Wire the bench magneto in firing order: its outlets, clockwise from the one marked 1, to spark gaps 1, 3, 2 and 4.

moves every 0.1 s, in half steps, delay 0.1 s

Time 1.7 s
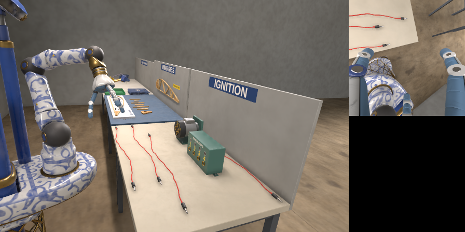C517 R437560458536584459459475412142t500418647i571541647m429541647e339528498

hold
R500494500
R500480500e500482500
R500464500e500464500
R500454500e500454500
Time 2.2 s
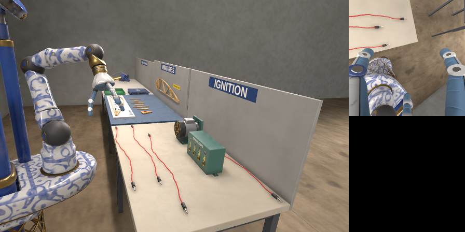C517 R437556459536584459459475412142t500418647i571541647m429541647e339524498

R500452500e501456498
R500456500e501458498
R501468498e499460502
hold
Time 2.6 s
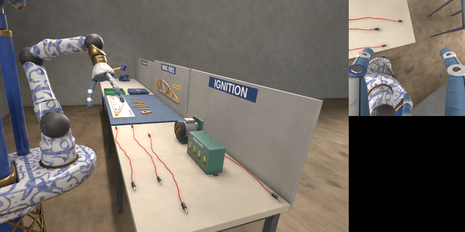C517 R437547458536584459459475412142t500418647i571541647m429541647e339515498

hold
hold
hold
hold
hold
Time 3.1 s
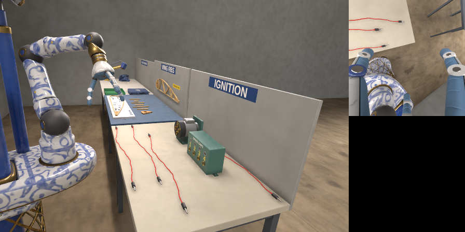C517 R437547458536584459459475412142t500418647i571541647m429541647e339515498

B505498496
B512493489
B520489482
B527485476
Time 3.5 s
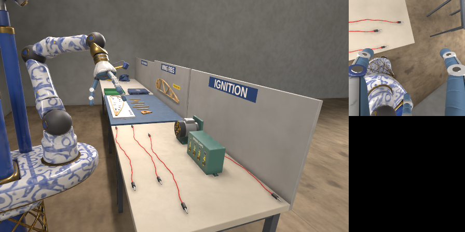C517 R443547457535584458457475413142t500418647i571541647m429541647e345515500

B534481470
B538478465
B541476462
B545474459
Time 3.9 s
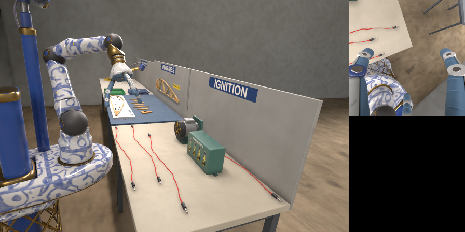C517 R461547452530584455448475418142t500418647i571541647m429541647e368515505

R504500501 B545474459
B545474459
B543475461
B540477464
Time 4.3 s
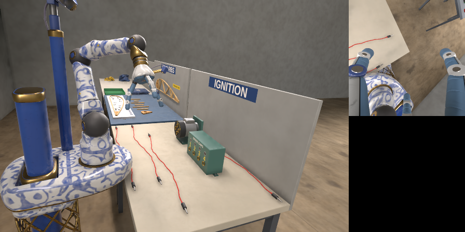C517 R483547444524584451438475425142t500418647i571541647m429541647e397514508

B534480468
B529483473
B522487480
B516491486
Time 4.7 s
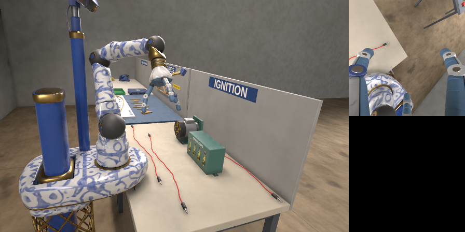C517 R496547437520584450433475431142t500418647i571541647m429541647e416514507

B508496493
hold
hold
hold
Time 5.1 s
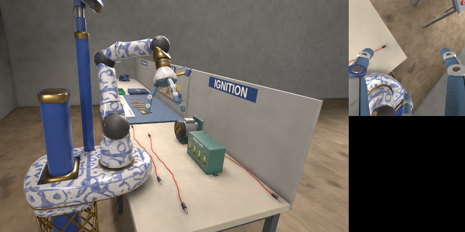C517 R498547436520584449432475432142t500418647i571541647m429541647e419514507

hold
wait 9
Rt500505500i496498500m504498500
Rt500514504i485491504m515491504
Rt500540507i473485506m527485506
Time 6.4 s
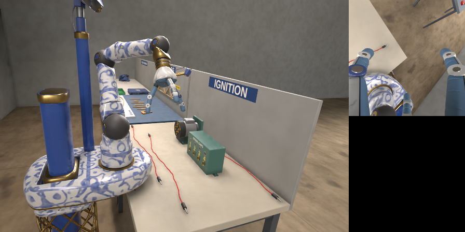C517 R498547436520584449432475431141t500421647i568539647m432539647e419515507

Rt500540505i473485504m527485504
Rt500543499i473485501m527485501
Rt500544487i476486498m526485497
Rt500543480i479487498m525485494
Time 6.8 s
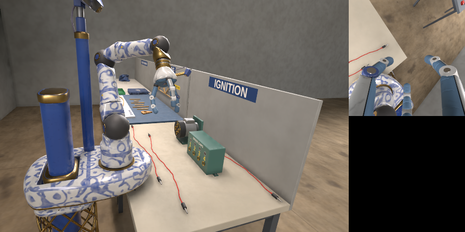C517 R498547436520584449432475431060t500471652i536521652m464521652e419515507

Rt500539471i481489497m525485491
Rt500531467i482490497m523486489
Rt500522472i486492496m522487486
Rm520488484
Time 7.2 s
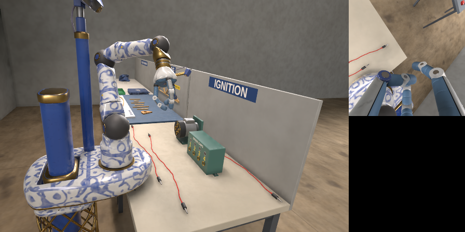C517 R498547436520584449432475431013t500521617i513508649m494503642e419515507

Rt500504490m519489482
Rm515492482
R500502498498498504500t500500496i499499500m510495484
R498506496495492512500t500499497m509496485
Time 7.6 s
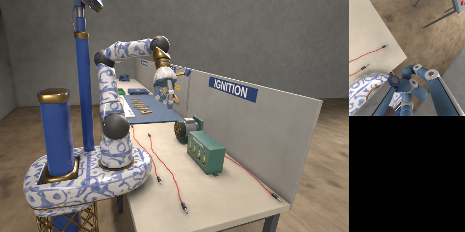C517 R498547436520584449432474431017t500529603i507504646m511493626e419514507

R497512492489482525500m508496485e512494497
R504514480484472535500m508496485e519486490
R526508464487470527500m507496485e520472466
R554498449493474509500t500500502m507496485e518460440
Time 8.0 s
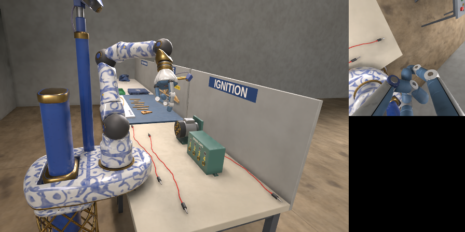C517 R499549433512582444450457425018t500528598i507504647m512493619e423511503

R576496442497476494500t500500503m507497485e520456424
R597500438497474486500t500500504m507497485e525454412
R611508437498474484500m507497484e536456403
R625520439498472482500t500499505m506496484e551462397
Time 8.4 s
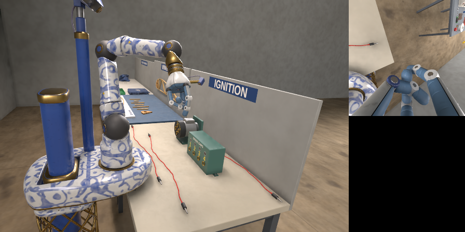C517 R517548420525580446463456418019t500529598i507504647m512493616e430501484

R640536446498468482500m506496484e565470396
R649552457498466482500m506496484e581480398
R656568472500464484500m506496484e595494403
R656586490500464484500e607508415
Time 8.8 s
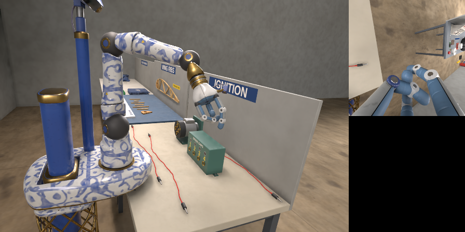C517 R547557409545576453478459412019t500530597i507504647m513493614e448496461

R652602510500462484500m506496484
R644616529501460486500
R630626546501460488500t500498506
R614634562501460490500
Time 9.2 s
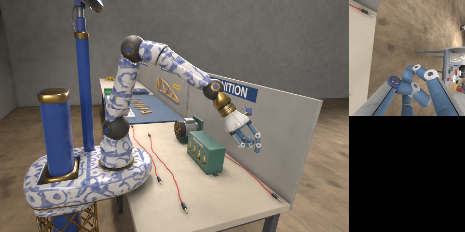C517 R580580412562572468500460408019t500530596i507504647m513494614e474503447

R594636578503460492500
R574632584505462494500t500498507
R554626584504464496500
R538618582504466498500
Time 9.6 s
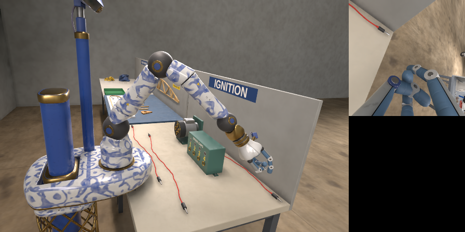C517 R600609428570570489525461411019t500530596i507504647m513494613e497517446

R522604577506470499500t500498506e565558511
R511586566506474499500m505496484e551550515
R505568553504480500500e539540514
R500548536502486502500e525528509
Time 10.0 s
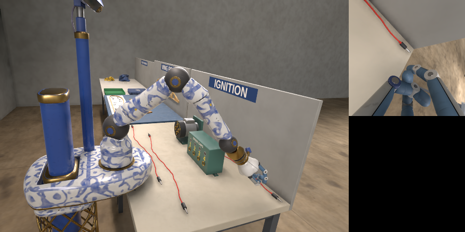C517 R606630444571571506543464418019t500531595i507504647m513494613e508528449

R500526522502492500500
hold
hold
hold
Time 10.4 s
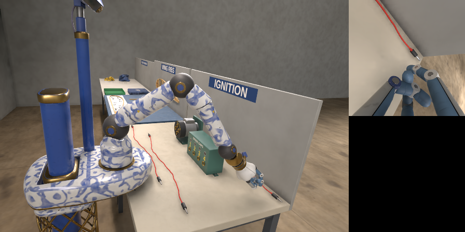C517 R606635448570571510547464419019t500531596i507504647m513494613e510530450

hold
R519508514m505495484
R537516528
R554524540m505495483
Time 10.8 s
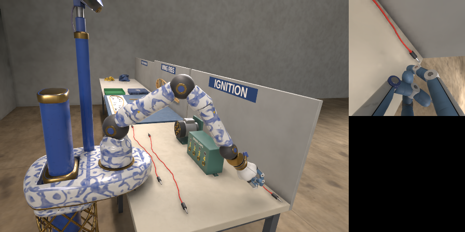C517 R610637451570571510547465419019t500531596i507504647m513494613e512533451

R563526547
R563530547500500500500m505495483
R554532540t500497507
R539532526
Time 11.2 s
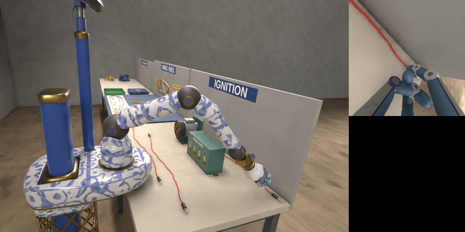C517 R623643461570571510548465419019t500531595i507504647m513494613e520545452

R523530512t500497508
R510526505
R502518502
R500512500
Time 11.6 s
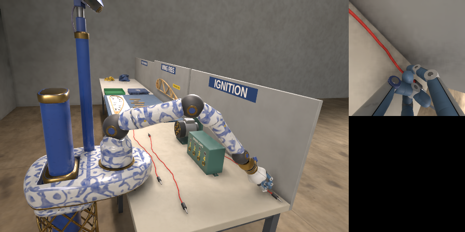C517 R626649463570571510548465419019t500531595i507504647m513494612e522551453

R500510500
hold
R496504498t500498507
R485502494
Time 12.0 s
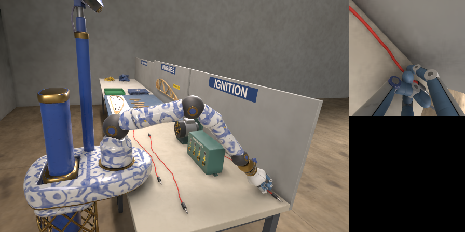C517 R626650463570571510548465419019t500531594i507504647m513494612e523552454

R473500491
R459500486e490472523
R452500481e487470525
R450498481e488470521
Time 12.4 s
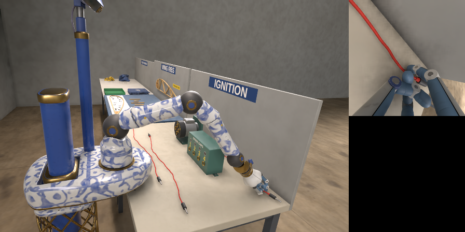C517 R618650460570570510547465419020t500531595i507504647m513494612e521546459

R450498481e488472515
R450500479e487474511
R450500481e487478507
R457500484e490482503
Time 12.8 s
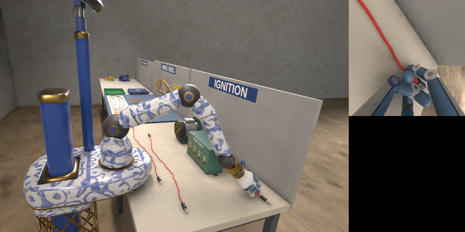C517 R607650455570570510547465419020t500531595i507504647m513494612e518541461

R467496487
R483492494
R496482500
R502464500
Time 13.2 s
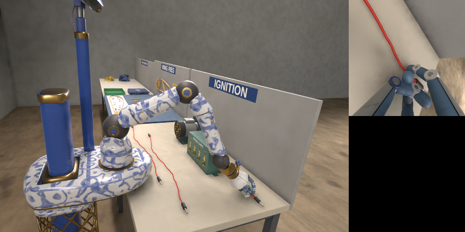C517 R602648454570570510547465419020t500531595i507504647m513494612e516537461

R498454500
R498468500
R500488500
hold
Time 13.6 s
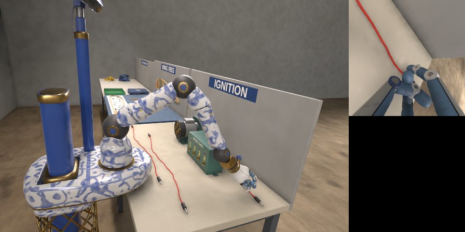C517 R602642454570571510547465419020t500531595i507504647m513494612e513532459

hold
R500494502498514504500t500486522i496498491m495502509
R499490506497528506500t500461536i501501486m481510518
R497490508499534506500t500458533i507504488m475514518
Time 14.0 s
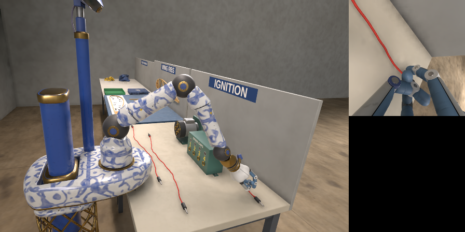C517 R602641454569572503540465415010t500525604i504502639m506492624e512531465

R498492504500538504500t500458527i514508494m476517510
R500492502498538504500t500473512i513507498m486512501
R500492504498538504500t500483505m493507500
R500492502500538504500t500491502
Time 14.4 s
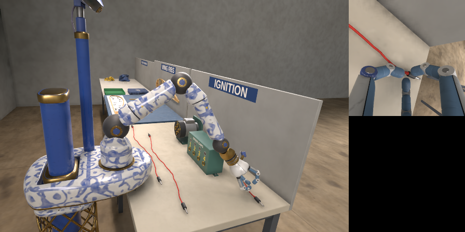C517 R601639455565575485517467407023t500482631i518510632m481509633e510532480

R500492502500538504500t500495502
R500492504500538504500m499501499
R500492504498536504500
R498494504498536502500
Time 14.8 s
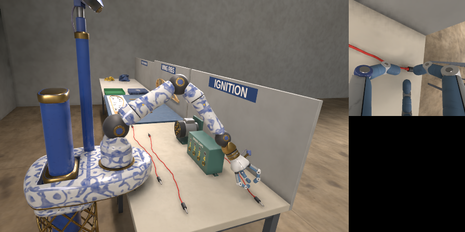C517 R601638455556577469492468406029t500477633i519511632m480511632e508537493

R498494504498536500500
R498494504498536500500e495536546
R498494504498538500500
R498494504498538500500
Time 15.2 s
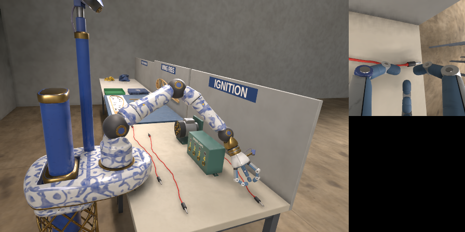C517 R600636456545577455466468412030t500477633i519511632m480511632e507544504

R499494506498536500500
R499496506500536500500
R497500506500536500500
R498504502498536500500
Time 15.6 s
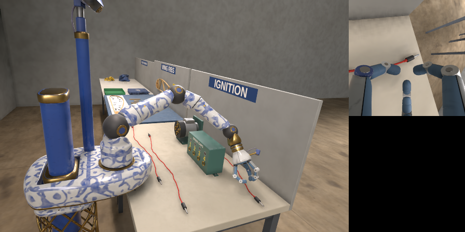C517 R599636457531577444443468424030t500477633i519511632m480511632e508553508

R498510500498536500500
R498516498500532500500
R500520496500524500500
R500514496500512500500
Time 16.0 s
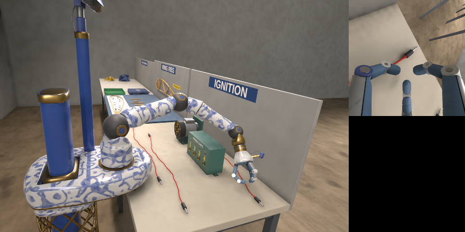C517 R598639457517577438427468439030t500477633i519511632m480511632e512562506

hold
hold
R510510479498500500500
R520522458496498500500
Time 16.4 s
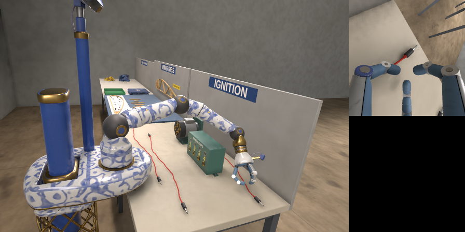C517 R599640455516576438426468441030t500477633i519511632m480511632e514564505

R525530448496498498500
R523530452496498498500
R518528460
R513526471
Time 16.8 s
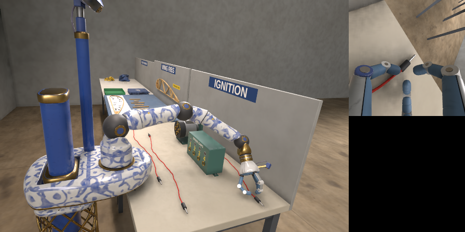C517 R604646444517575436427466441030t500477633i519511632m480511632e519571499

R508520485
R503512492
R500506496
hold
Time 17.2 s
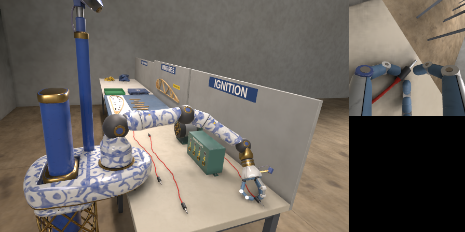C517 R605649443518575436427467440029t500478632i519511632m480511632e520573497

hold
R500506498t500505501i496498500m504498500
R500508498m508495500
R498508498500502502500i496498500m504498500
R498508498t500503500i496498500m504497500
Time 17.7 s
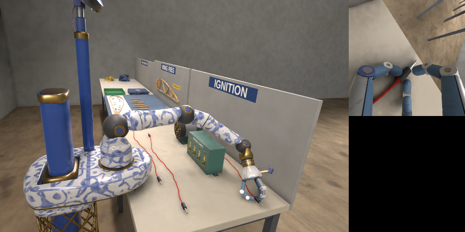C517 R606649443519575436427468440020t500483632i516509632m485509632e520573496

R498508498500500502500t500498500i496498500m499500500
R498510498t500499500i499499499m502498499
Rt500502498i496498496m505496496
R498506498t500506497i493496494m509494494
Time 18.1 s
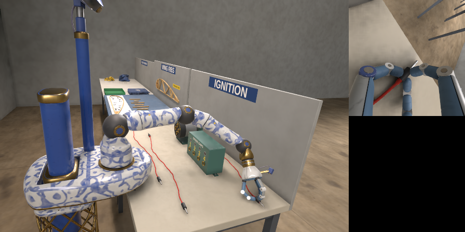C517 R606649443519575437426468440016t500484631i513508632m486509632e520574496

R496494498i492495494m509493493
R496478498t500507497i494497497m509492494
R496454498i498499501m506493495
R490438497t500506497i502501503m505493496
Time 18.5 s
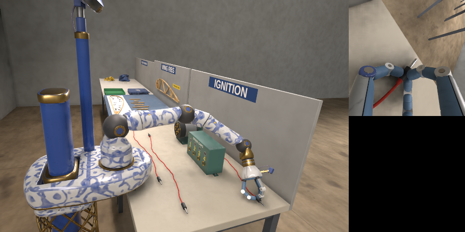C517 R605646442518575437427468440010t500484632i507504627m489509632e519570497

R486422497500496500500
R485410494500490500500m505492495
R481406492498480502500m504492495
R479406494498470502500
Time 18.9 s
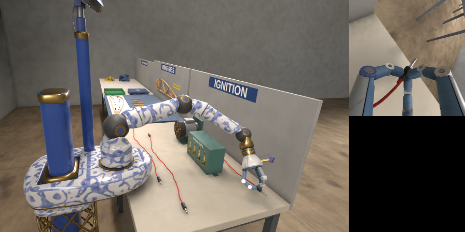C517 R602629441522575438430468436012t500484632i509505629m488509632e513554500

R477404494500468500500
R479410492500470500500m504491494
R481420492500476502500t500506496i499499500m505491494
R485434494500482502500
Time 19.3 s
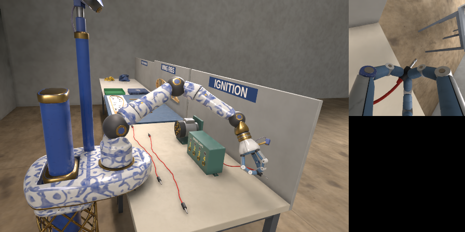C517 R598610440536575444447467422012t500484632i509505629m488509632e502533499

R492464497i500500501m505492495
R498488498
R500500500500500500500
R500500500
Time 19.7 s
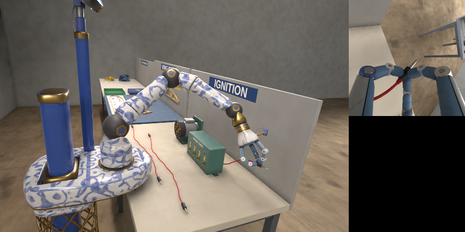C517 R596603439538575446451467419012t500484632i509505630m487508633e500529497

hold
hold
hold
hold
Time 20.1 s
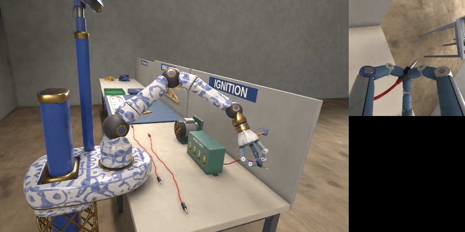C517 R596603439538575447452467419012t500484632i509505630m487508633e500529497

hold
hold
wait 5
R495474491i501500501m506492494e490480485
R488444485502498500500
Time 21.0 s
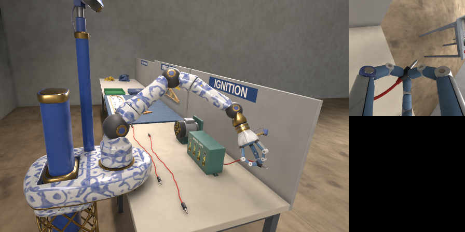C517 R596601438538575446452467419013t500484632i510505630m487508633e499528496

R480420476504492502500
R481408474504488504500
R479402472506488505500
R477400467506488505500
